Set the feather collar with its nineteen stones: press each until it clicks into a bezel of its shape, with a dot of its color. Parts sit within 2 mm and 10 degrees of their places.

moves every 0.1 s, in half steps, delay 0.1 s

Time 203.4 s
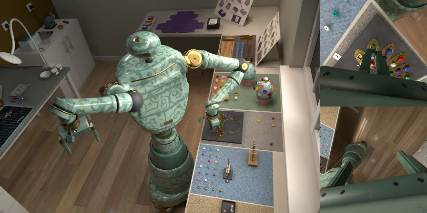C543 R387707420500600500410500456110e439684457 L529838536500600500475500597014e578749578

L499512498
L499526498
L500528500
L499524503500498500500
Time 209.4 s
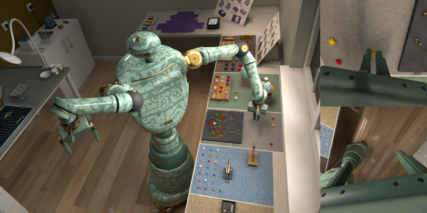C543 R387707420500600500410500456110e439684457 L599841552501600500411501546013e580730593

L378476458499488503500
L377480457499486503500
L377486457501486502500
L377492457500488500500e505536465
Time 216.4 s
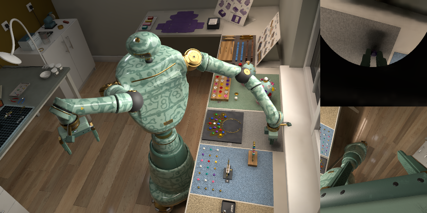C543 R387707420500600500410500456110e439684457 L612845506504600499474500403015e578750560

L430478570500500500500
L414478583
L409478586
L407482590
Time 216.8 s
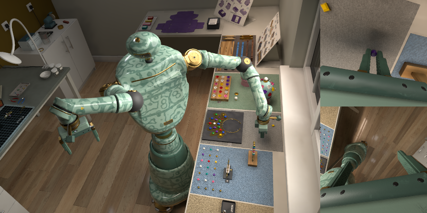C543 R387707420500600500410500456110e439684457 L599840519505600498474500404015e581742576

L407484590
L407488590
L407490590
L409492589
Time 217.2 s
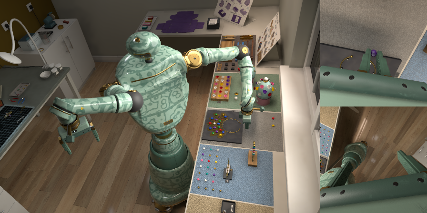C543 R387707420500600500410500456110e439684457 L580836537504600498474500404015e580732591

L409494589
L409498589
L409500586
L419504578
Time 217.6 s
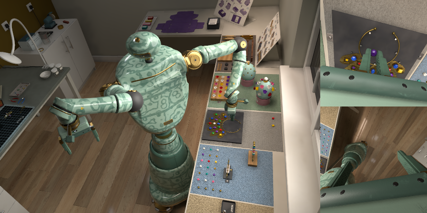C543 R387707420500600500410500456110e439684457 L561835555504600499474500404015e578724598

L430506567
L450510548
L469510530
L486508515
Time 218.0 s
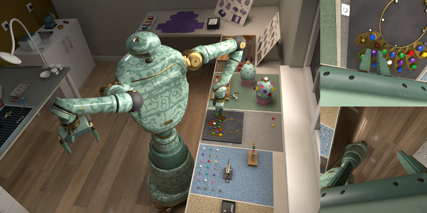C543 R387707420500600500410500456110e439684457 L547836568504600499474500404015e578725600

hold
L500500500
hold
L502502499
L502514499
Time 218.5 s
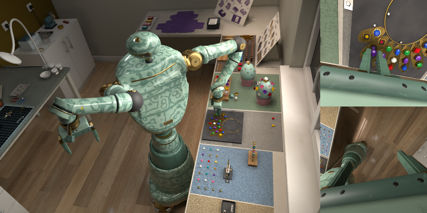C543 R387707420500600500410500456110e439684457 L544838571504600499474500404015e577726600

L502524499
L500526500
L500522500
L500518500
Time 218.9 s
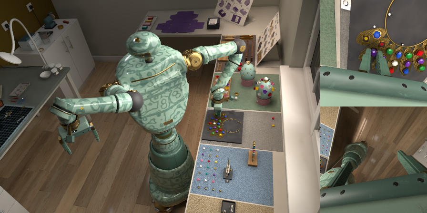C543 R387707420500600500410500456110e439684457 L545842571504600499474500404015e577729599

L500516500
L500516500
L500516500
hold
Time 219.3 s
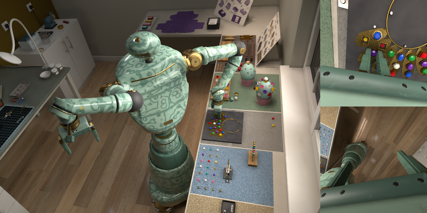C543 R387707420500600500410500456110e439684457 L545845571504600499474500404015e577732598

hold
L500506500
L500498500
hold
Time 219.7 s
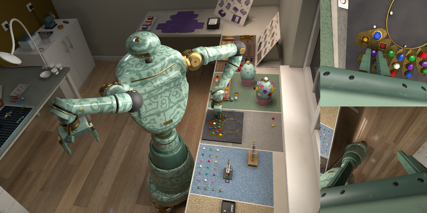C543 R387707420500600500410500456110e439685457 L545845571504600499473500404015e577732598

hold
hold
hold
L500496500500500500510
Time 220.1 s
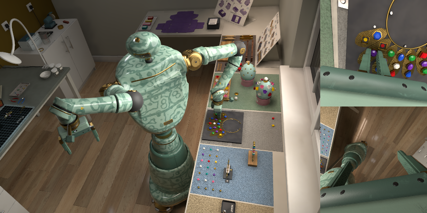C543 R387707420500600500410500456110e439684457 L545845571504600499474500404015e577732598

L500496500500500500504
hold
L500500500
L500498500
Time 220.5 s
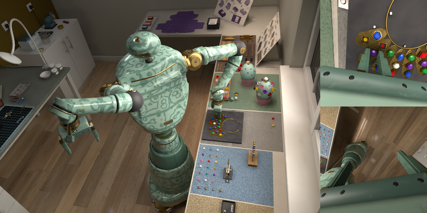C543 R387707420500600500410500456110e439684457 L545844571504600499474500404019e577731598

L500488500
L503476501
L516474495500498500500
L534480487499494498507
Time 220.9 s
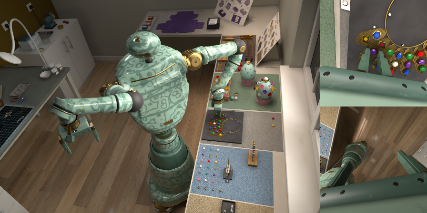C543 R387707420500600500410500456110e439684457 L545842571504600499474500404019e577729599

L566486475500488496500
L595488465500482496500
L613490456500480496500
L620492455499478494500
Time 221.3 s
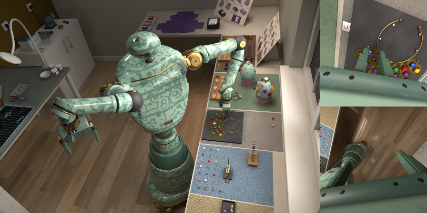C543 R387707420500600500410500456110e439684457 L558838566506600499481500402026e578723600

L623496453499478494500
L624500454499478494500
L623504453500478493500
L624506454500478493500
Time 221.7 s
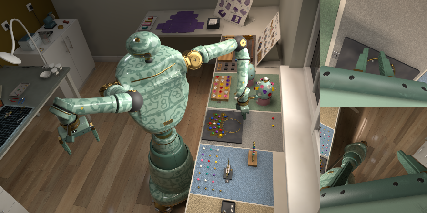C543 R387707420500600500410500456110e439684457 L586838555510599500499500400026e578723598

L623510453500478493500e508542463
L621514454500478493500e511546447
L610516458500480493500e509548444
L595518465500482493500
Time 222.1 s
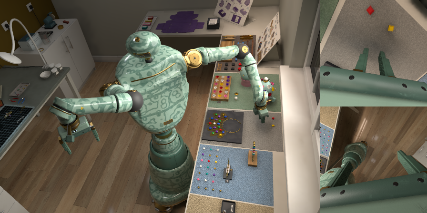C543 R387707420500600500410500456110e439684457 L612840546514599502515500401026e580732590

L567518476501488495500
L540518485502492496500
L518512494
hold
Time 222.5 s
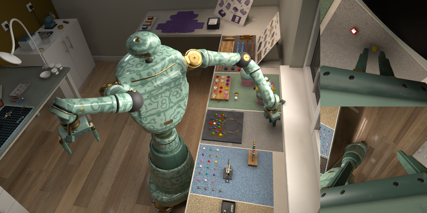C543 R387707420500600500410500456110e439684457 L624844541516599504523500403026e581740581

L501500502
hold
L499502503499500498497
L498510501
L498516501
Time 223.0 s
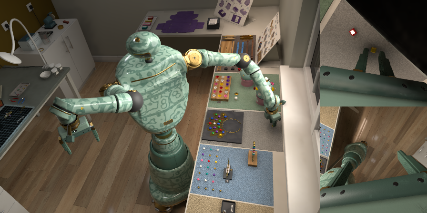C543 R387707420500600500410500456110e439684457 L625844541517598504523500403023e581741580

L500518500
L501514502
L500510500
L498504501500500500478
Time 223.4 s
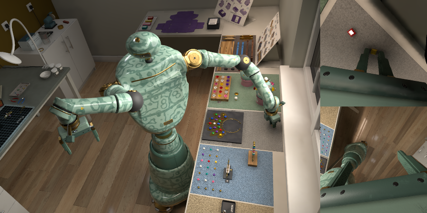C543 R387707420500600500410500456110e439684457 L625847541518598504523500403023e580743578

hold
hold
L500500500
L500498500
L500486500
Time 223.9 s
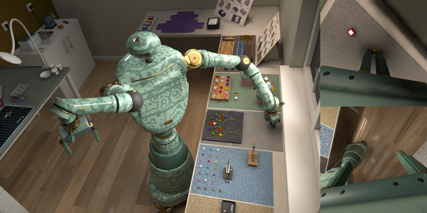C543 R387707420500600500410500456110e439684457 L625848541518598504523500403013e580744578

L498474501
L485472506500504500500
L468476517500506500500
L437476530500512500500
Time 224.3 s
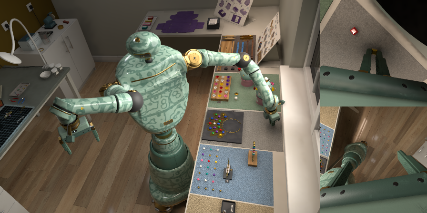C543 R387707420500600500410500456110e439684457 L623843542518598504522500402013e580741581

L412474543501518502500
L395476550499520503500
L387478553499522503500
L384482555501522502500
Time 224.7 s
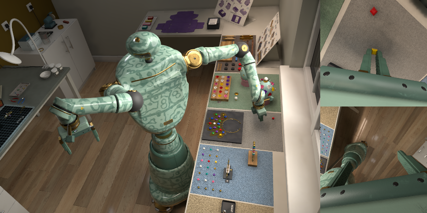C543 R387707420500600500410500456110e439684457 L605839551518598501510500400013e580730592

L384484555501522502500
L385488557501522502500
L386492556500522500500
L385496554500522500500
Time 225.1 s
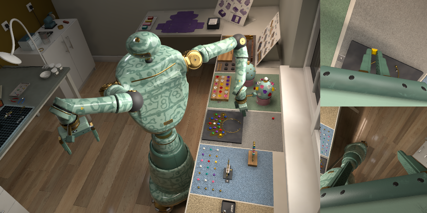C543 R387707420500600500410500456110e439684457 L581836562518598499493500400013e578721600

L387498553501522502500
L399502548501520502500
L412506540498518501500
L438510529498512501500
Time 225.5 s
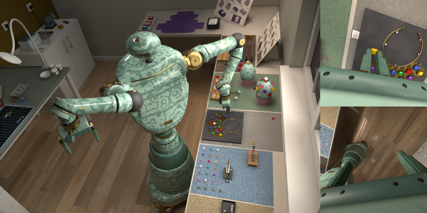C543 R387707420500600500410500456110e439684457 L559836572517598497478500402013e577720602

L462512518500508500500
L482508508
hold
hold
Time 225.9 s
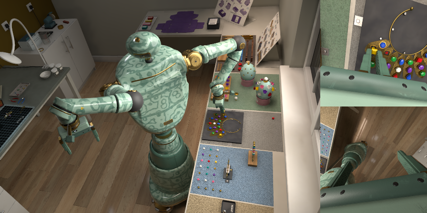C543 R387707420500600500410500456110e439684457 L552838575517598495474500404013e577724601

hold
L500514500
L500528500
L501530502
L501522502
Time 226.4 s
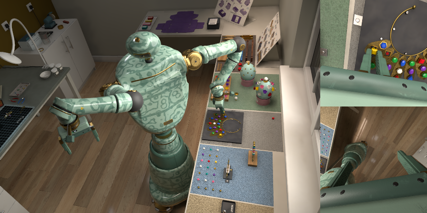C543 R387707420500600500410500456110e439684457 L551841575517598495474500404013e577727600

L500516500
L500512500
hold
L500502500
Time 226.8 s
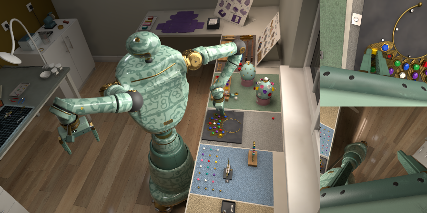C543 R387707420500600500410500456110e439684457 L552844575517598495474500404013e577730599

hold
L498502501
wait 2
L500502500501500502510
L500502500501500502504
hold
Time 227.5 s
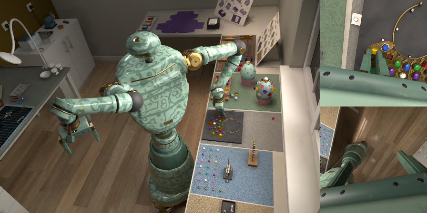C543 R387707420500600500410500456110e439684457 L552845575517598496474500404013e577730599

hold
L498496501500500504500
L498490501504500514500
L503486501505500520500
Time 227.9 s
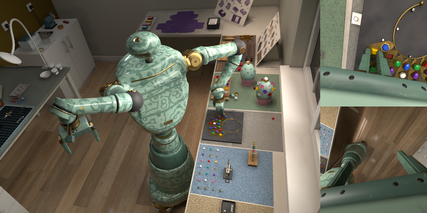C543 R387707420500600500410500456110e439684457 L552844576515599496474500404017e577730599

L506488499507500524500
L505492497504500519500
L503494498
hold
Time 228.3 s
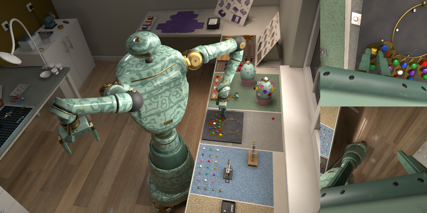C543 R387707420500600500410500456110e439684457 L552842575501600500474500404017e577724600

L500498500
L500498500500500500484
hold
L500500500
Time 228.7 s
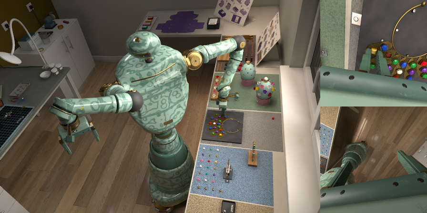C543 R387707420500600500410500456110e439684457 L553842575500600500474500404000e577723601

hold
hold
L500508500
L498516501
L498518501
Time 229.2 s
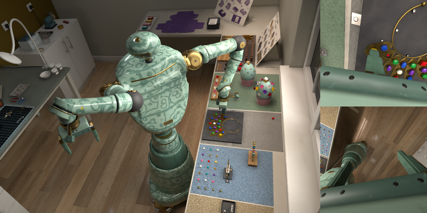C543 R387707420500600500410500456110e439684457 L553843575501600500474500404000e577724600

L501520502
L501520502
L501520502501500502500
L501512502
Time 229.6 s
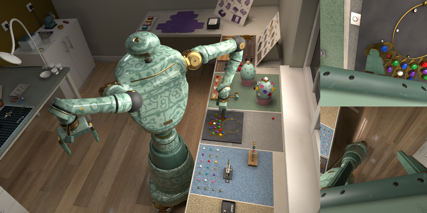C543 R386707420500600500410500456110e439684457 L553843575501600499474500404000e577725600

L501504502
hold
hold
hold
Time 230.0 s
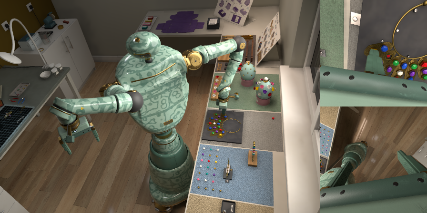C543 R387707420500600500410500456110e439685457 L553843575500600500474500404000e577725600

hold
L501488502
L503476501
L514472496499502498500
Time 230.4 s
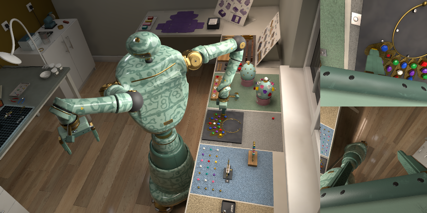C543 R387707420500600500410500456110e439684457 L553843575500600500474500404000e577724600

L532480491498504497525
L565486485499506494500
L593490477499508494500
L612492473498508492500
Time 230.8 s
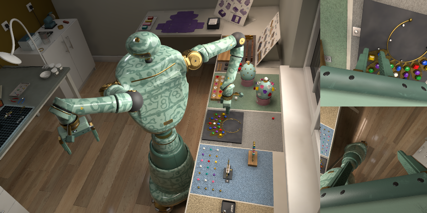C543 R387707420500600500410500456110e439684457 L562838573503600499470500404025e577719602

L618494472497510490500
L623496472497510490500
L622500470497510490500
L622506470496510489500
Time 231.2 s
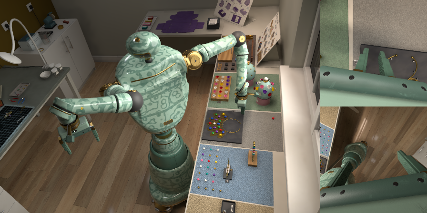C543 R387707420500600500410500456110e439684457 L587837567509600496464500407025e577717601

L620508471496510489500
L620512471497510490500
L620514471497512490500
L609518473497510490500
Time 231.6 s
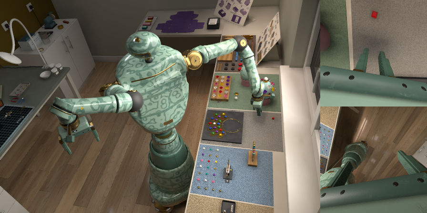C543 R387707420500600500410500456110e439684457 L609838562515599493459500409025e578723598

L593518477497508490500e507548461
L565520485497506495500e505544465
L542518489497504495500
L517516501501502497500
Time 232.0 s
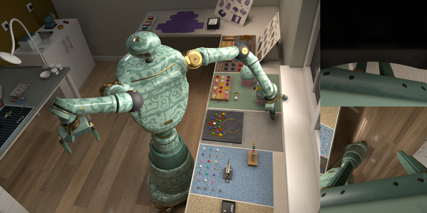C543 R387707420500600500410500456110e439684457 L630842556519598489454499411025e580733591

hold
L500500500
hold
hold
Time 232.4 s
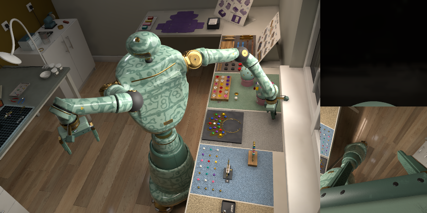C543 R387707420500600500410500456110e439684457 L631844556520597489453500412025e580736589

hold
L498506501
L498514501500502500500
L498518501
L501514502
